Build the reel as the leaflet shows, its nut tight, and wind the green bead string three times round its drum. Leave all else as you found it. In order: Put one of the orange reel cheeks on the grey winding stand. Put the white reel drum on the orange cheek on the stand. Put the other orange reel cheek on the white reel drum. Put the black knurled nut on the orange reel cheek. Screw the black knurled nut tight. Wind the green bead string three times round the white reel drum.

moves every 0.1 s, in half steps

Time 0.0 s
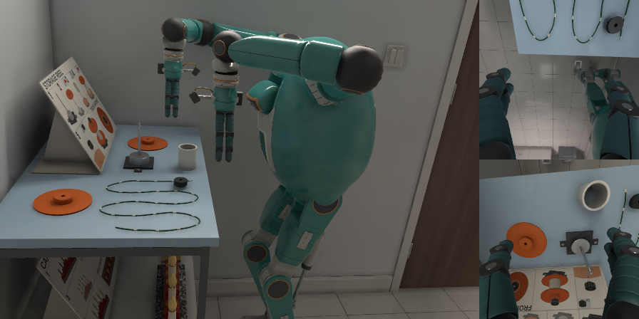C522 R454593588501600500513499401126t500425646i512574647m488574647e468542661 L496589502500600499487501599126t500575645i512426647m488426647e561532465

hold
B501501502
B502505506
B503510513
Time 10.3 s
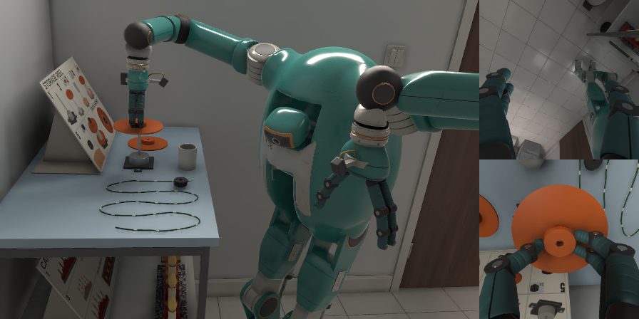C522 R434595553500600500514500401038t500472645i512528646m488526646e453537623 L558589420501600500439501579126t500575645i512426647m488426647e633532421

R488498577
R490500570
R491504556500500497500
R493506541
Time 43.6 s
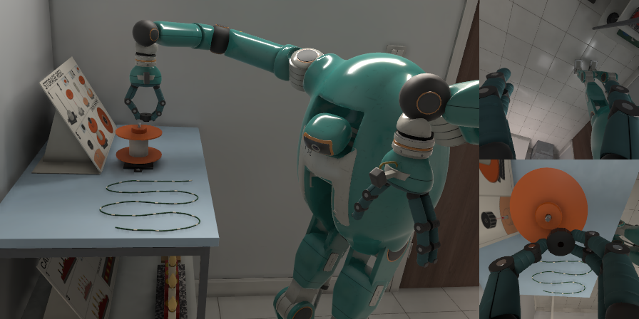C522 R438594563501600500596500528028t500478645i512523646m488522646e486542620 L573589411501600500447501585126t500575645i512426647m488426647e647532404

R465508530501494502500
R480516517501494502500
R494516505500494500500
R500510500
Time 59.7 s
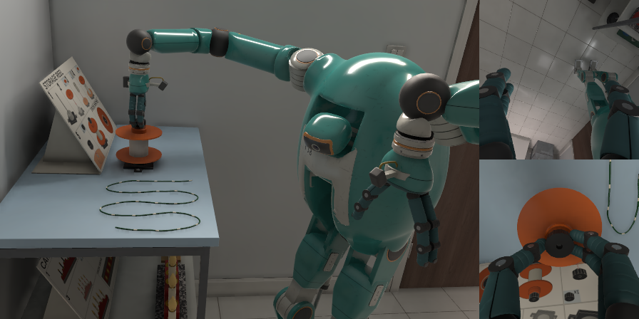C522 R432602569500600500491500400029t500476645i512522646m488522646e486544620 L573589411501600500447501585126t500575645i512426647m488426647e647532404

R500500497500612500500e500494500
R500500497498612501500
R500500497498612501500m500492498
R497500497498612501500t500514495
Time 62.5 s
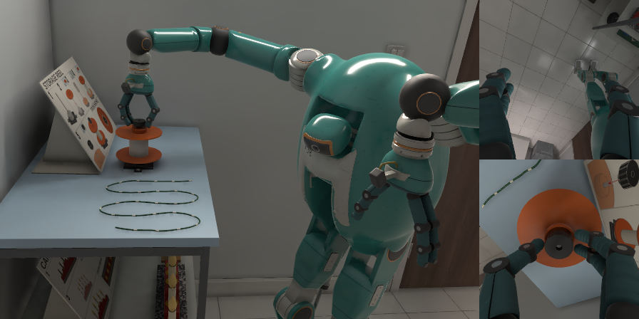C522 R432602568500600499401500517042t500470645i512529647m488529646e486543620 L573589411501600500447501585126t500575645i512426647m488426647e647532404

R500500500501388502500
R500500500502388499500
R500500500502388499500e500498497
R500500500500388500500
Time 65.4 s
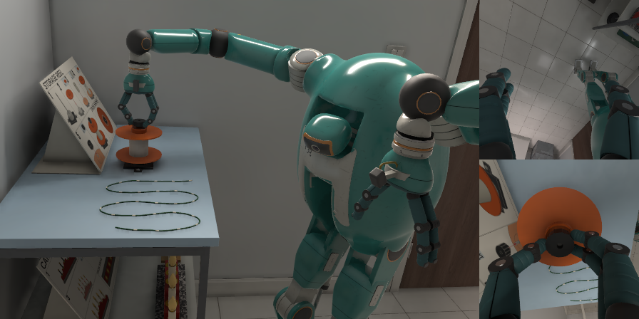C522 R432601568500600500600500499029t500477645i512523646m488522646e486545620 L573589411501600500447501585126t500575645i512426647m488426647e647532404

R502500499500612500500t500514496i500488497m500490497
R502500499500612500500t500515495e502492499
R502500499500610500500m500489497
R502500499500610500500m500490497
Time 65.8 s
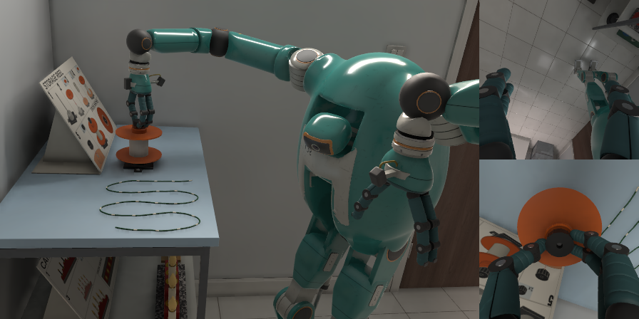C522 R432601568500600500559500420029t500476645i512522647m488522646e486544620 L573589411500600499447501585126t500575645i512426647m488426647e647532404

R500500497498612501500t500515495
R500500497498612501500
R500500497497612500500
R500500497499612498500t500514496i500490497m500491498e499494498
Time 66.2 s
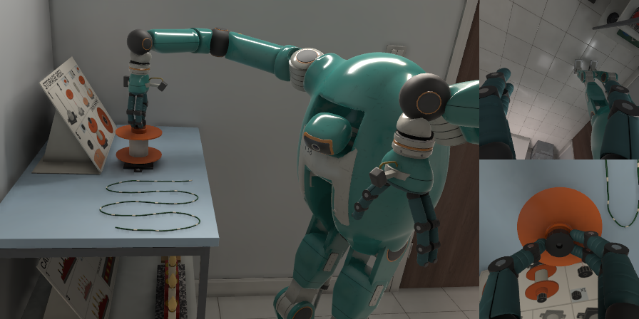C522 R432602569500600500481500402029t500476645i512522647m488521646e486544620 L573589411501600500447501585126t500575645i512426647m488426647e647532404

R500500497500612500500
R500500497500612500500
R500500497498610501500
R499500496498610501500t500513495i500491497m500492497
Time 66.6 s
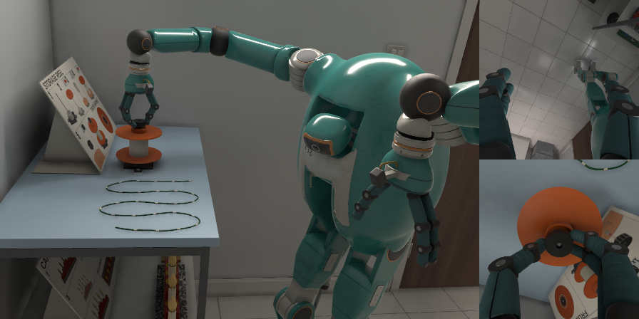C522 R432602569500600500415500448029t500476645i512522647m488521646e486543620 L573589411501600500447501585126t500575645i512426647m488426647e647532404

R499500496498612501500t500513496
R497500497497612500500e503490500
R497500497498612501500
R497500497500612500500
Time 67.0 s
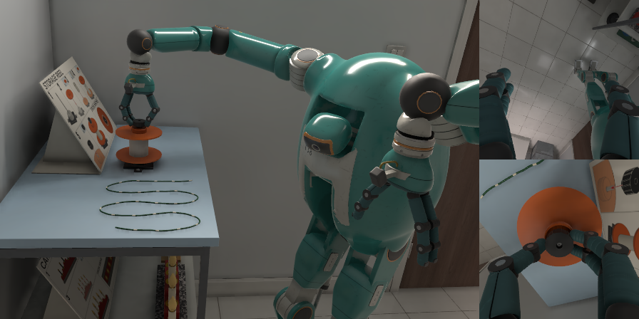C522 R432602569500600500404500527029t500476645i512522646m488521646e486542620 L573589411500600499447501585126t500575645i512426647m488426647e647532404

R497500497500612500500t500514495
R497500497498612501500
R497500497498612501500
R497500500498612501500t500515495i500489497m500490497
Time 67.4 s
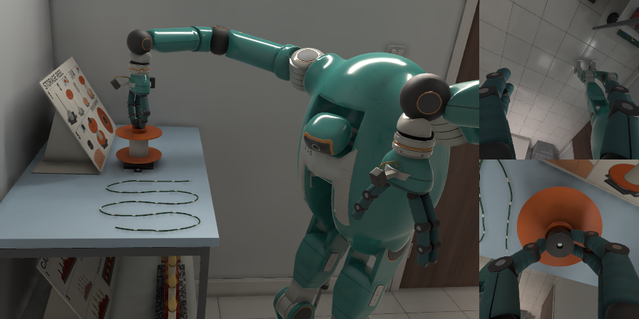C522 R432602568500600500455500589029t500476645i512523646m488522646e486542620 L573589411501600500447501585126t500575645i512426647m488426647e647532404

R497500500500612500500t500511497i500491498m500492498
R497500500500612500500t500504499i500497499m500497499e499494498
R497500500500604500500t500499500i500501500m500501500
R497500500500568500500t500498500i500502500m500502500
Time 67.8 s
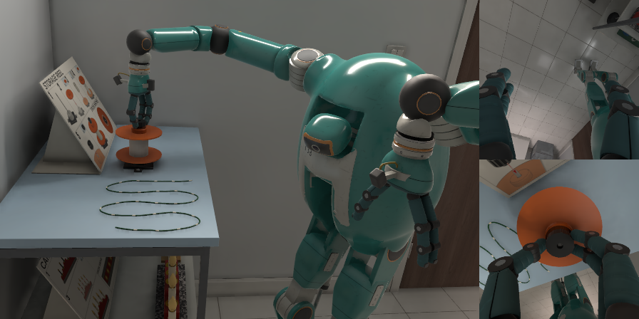C522 R432602568500600500534500594031t500475645i512524647m488523646e486542620 L573589411501600500447501585126t500575645i512426647m488426647e647532404

R498500501500524500500t500497500i500503500m500503500
R500500500500466500500t500496500i500504500m500503500
R500500500501418502500m500503500
R500500500501396502500m500503500
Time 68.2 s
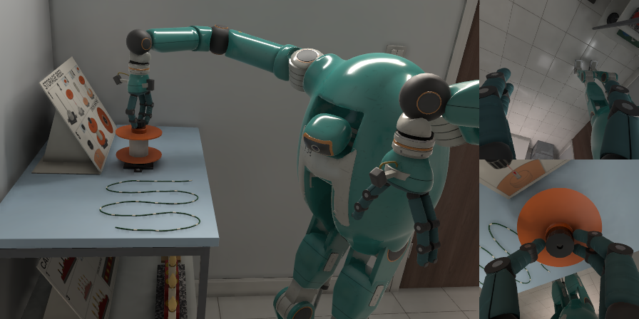C522 R432602568500600500526500597038t500472645i512527647m488526646e486542620 L573589411501600499447501585126t500575645i512426647m488426647e647532404

R500500500500392500500e500500500
R500500500500392500500t500499500i500501500
R500500500500392500500m500501500
R500502500500392500500
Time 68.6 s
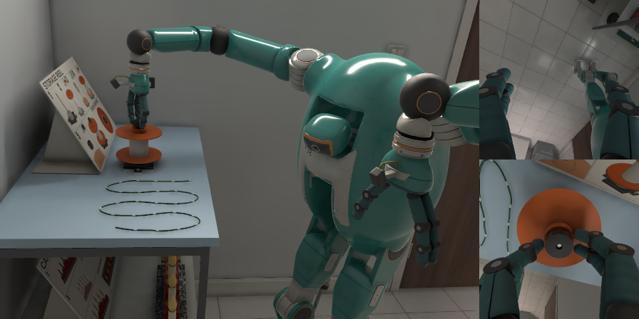C522 R432602568499600500449500586041t500470645i512529647m488528646e486543620 L573589411501600500447501585126t500575645i512426647m488426647e647532404

R500500500500392500500e499498498
R500500500500392500500
R500500500500392500500
R500500500501394502500
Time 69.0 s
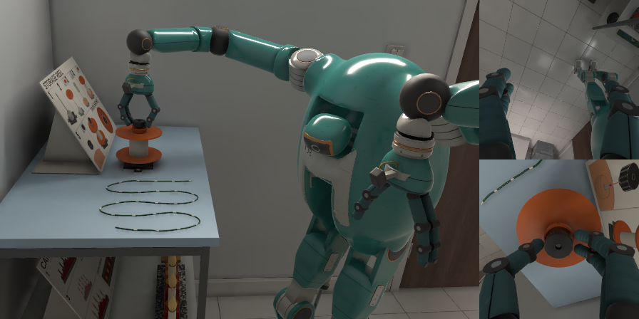C522 R432602568500600499401500513042t500470645i512529647m488529646e486543620 L573589411501600500447501585126t500575645i512426647m488426647e647532404

R500500500501394502500
R500500500502392499500
R502500499502392499500e500498497
R500500500500392500500
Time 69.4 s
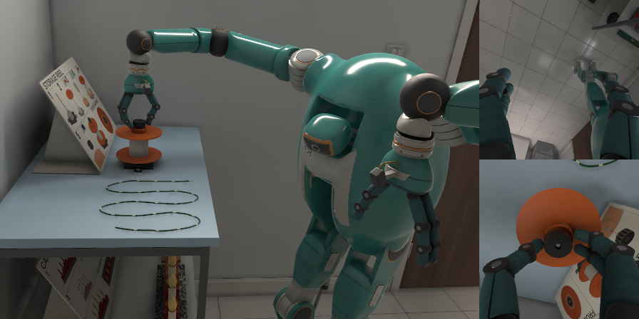C522 R432602568500600500421500439042t500470645i512529647m488529646e486543620 L573589411501600500447501585126t500575645i512426647m488426647e647532404

R500498500500392500500
R500504500502392499500
R500500500500392500500
R500500500500392500500
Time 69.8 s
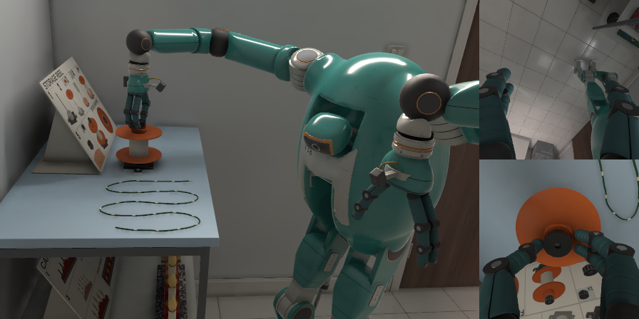C522 R432602568500600500479500402042t500470645i512529647m488529646e486544620 L573589411501600500447501585126t500575645i512426647m488426647e647532404

R500500500501392502500e501496502
R500500500501394502500
R500498500500394500500
R498500501500392500500
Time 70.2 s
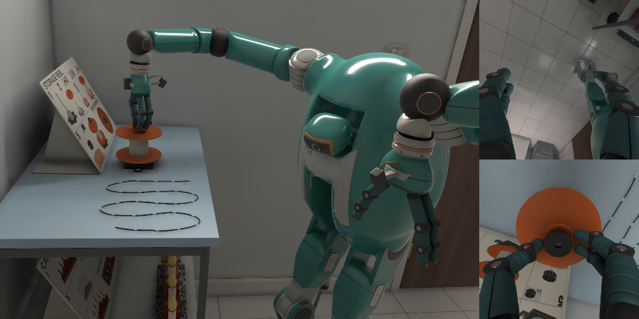C522 R432602568500600500563500423042t500470645i512529647m488529646e486544620 L573589411501600500447501585126t500575645i512426647m488426647e647532404

R498502501500392500500
R500500500500392500500
R502500499500392500500t500503500i500495500m500496500e500496500
R500500500500392500500t500511500i500488500m500489500
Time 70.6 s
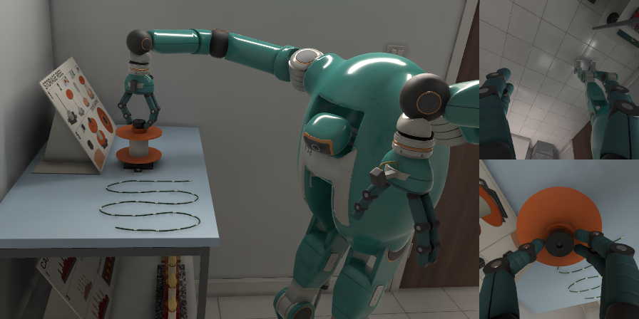C522 R432602568500600499600500492041t500470645i512528647m488528646e486545620 L573589411501600500447501585126t500575645i512426647m488426647e647532404

R500498500501400502500t500511500m500489500
R500498500501438502500t500502500i500498499m500498500
R500500500500476500500t500510496i500491496m500494497
Rt500518492i500486494m500488495
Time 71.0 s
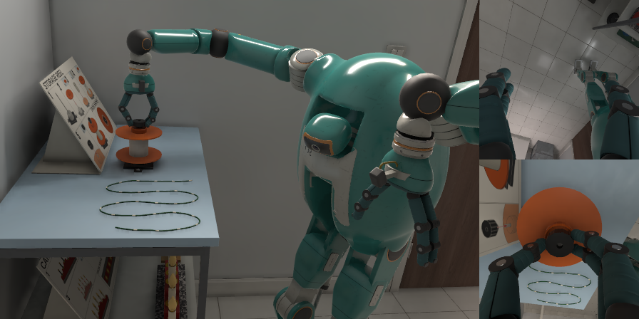C522 R432602568500600500592500539030t500475646i512523647m488522646e486545620 L573589411501600500447501585126t500575645i512426647m488426647e647532404

hold
Rt500519493i500484495m500486496
hold
hold
R502496499
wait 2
R502498499500542500500
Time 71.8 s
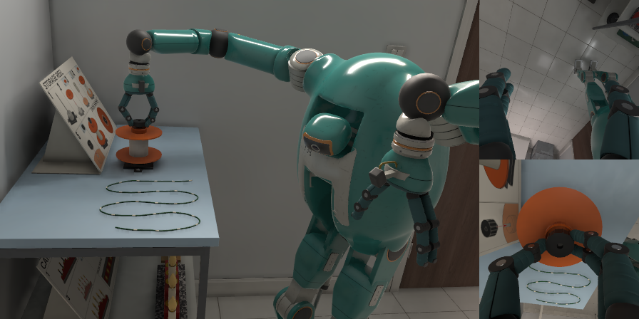C522 R432602568500600500592500539028t500477645i512522646m488522646e486545620 L573589411501600500447501585126t500575645i512426647m488426647e647532404

R502498499500584500500
R502498499500602500500
R502498499500602500500t500522491i500482494m500484494
R502498499500602500500t500524490i500480493m500482494e502490499
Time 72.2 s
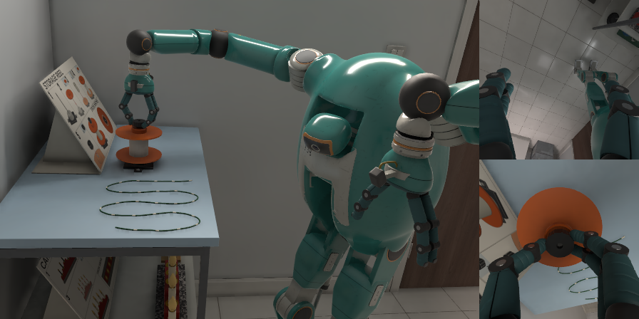C522 R432602568500600500596500473028t500477645i512522646m488521646e486545620 L573589411501600499447501585126t500575645i512426647m488426647e647532404

R502498499500602500500t500527488i500478492m500480493
R500498497500602500500i500479492m500481493
R500498497498602501500
R500498497498602501500
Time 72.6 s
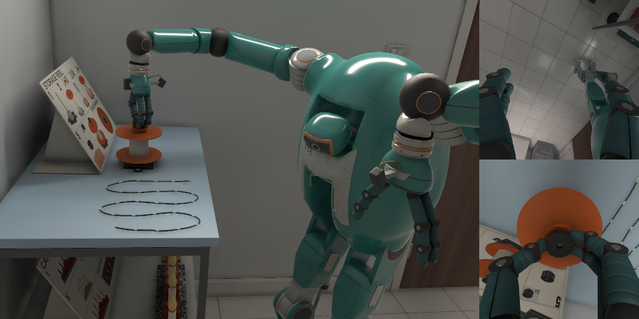C522 R432602568500600500551500414028t500477645i512521646m488521646e486544620 L573589411501600500447501585126t500575645i512426647m488426647e647532404

R500498497499602498500
R500498497499602498500
R500498497498602501500
R502498496498602501500e500490500
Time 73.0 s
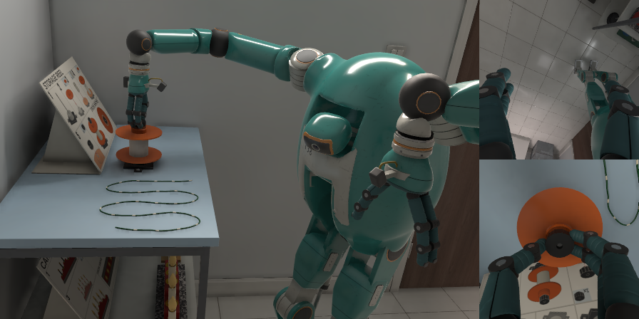C522 R432602569500600500478500402028t500477645i512521646m488521646e486544620 L573589411501600500447501585126t500575645i512426647m488426647e647532404

R499498496500604500500
R499498496500602500500
R499498496498602501500
R499498496498602501500
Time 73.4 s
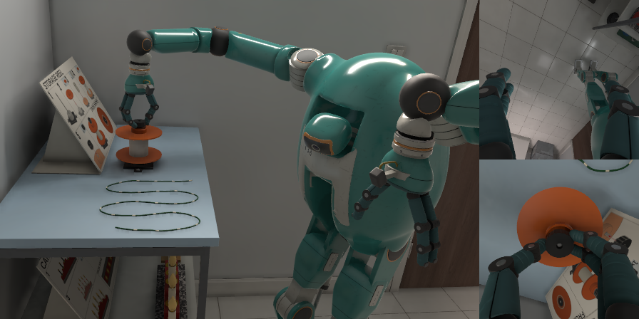C522 R432602569500600500417500445028t500477645i512521646m488521646e486543620 L573589411501600500447501585126t500575645i512426647m488426647e647532404

R499498496498600501500
R499498496500584500500
R499498496500568500500
R497498497498560501500e500494500
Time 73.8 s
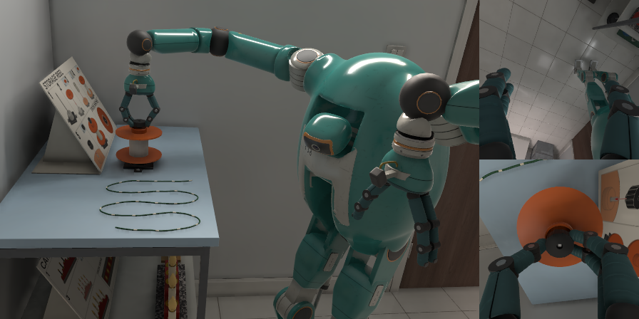C522 R432602569500600501400500504028t500477645i512521646m488521646e486543620 L573589411501600499447501585126t500575645i512426647m488426647e647532404

R497498497498558501500
R497498497498560501500
R497496497498560501500
R497496497498558501500
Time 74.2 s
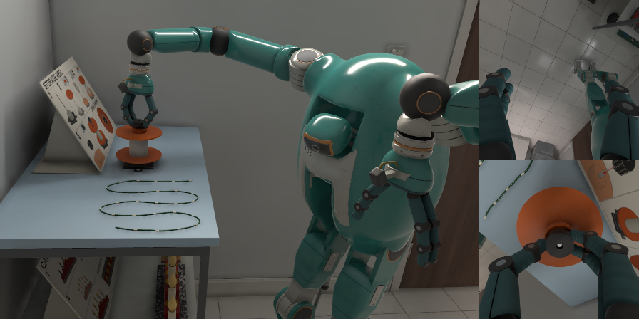C522 R432602568500600500409500541028t500477645i512521646m488521646e486543620 L573589411501600500447501585126t500575645i512426647m488426647e647532404

R497498497500558500500
R497498497500560500500
R497496497500558500500
R499498498498544501500
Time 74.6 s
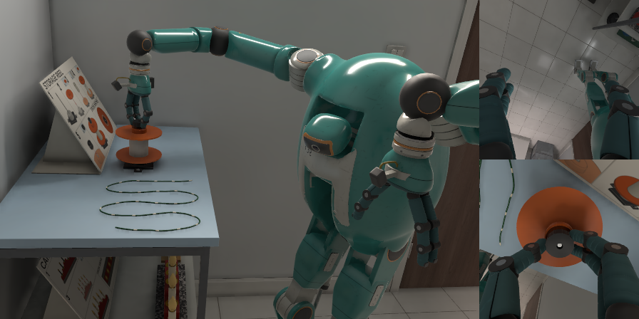C522 R432602568500600500438500578028t500477645i512521646m488521646e486543620 L573589411501600499447501585126t500575645i512426647m488426647e647532404

R499498498498530501500e502490499
R499498498500524500500
R499498498500522500500
R499498498500522500500
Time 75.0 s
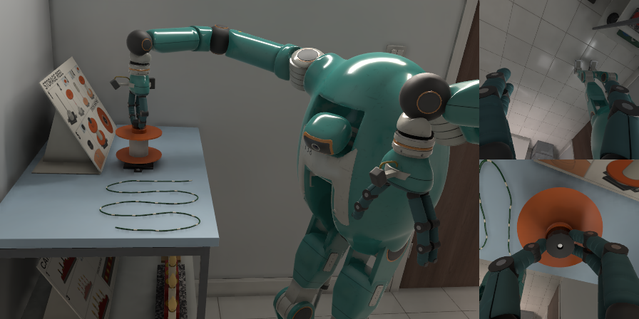C522 R432602568500600500452500587028t500477645i512521646m488522646e486542620 L573589411501600499447501585126t500575645i512426647m488426647e647532404

R500498500500522500500
R500498500500522500500i500480493m500479492
R500500500500500500500
hold
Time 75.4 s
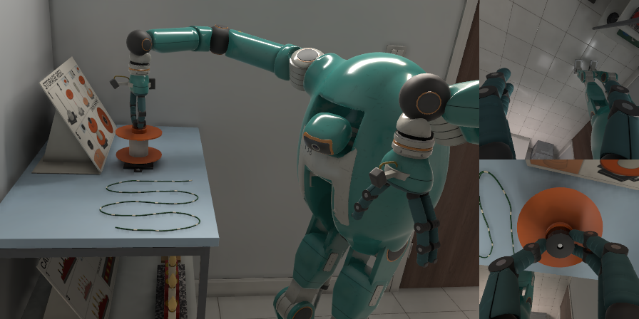C522 R432602568500600500460500592028t500477645i512522646m488522646e486542620 L573589411501600500447501585126t500575645i512426647m488426647e647532404

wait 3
Rt500522491i500484495m500483495
Rt500520493i500487496m500486496
Rt500504502i500501502m500500502
Rt500476507i500524505m500522505
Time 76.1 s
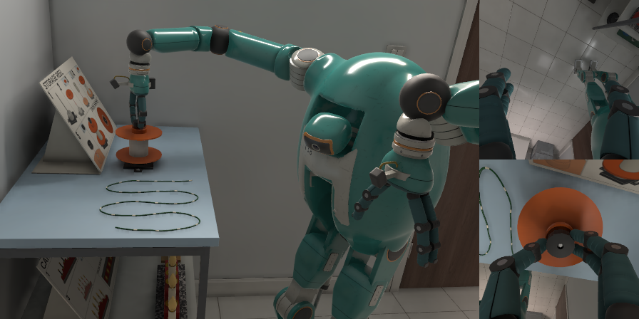C522 R432602568500600500459500591031t500476647i512524648m488525648e486542620 L573589411501600500447501585126t500575645i512426647m488426647e647532404

Rt500457503i500540503m500544501
Rt500456498i500538499m500540499
Rt500470494i500527496m500527496
Ri500517495m500515496
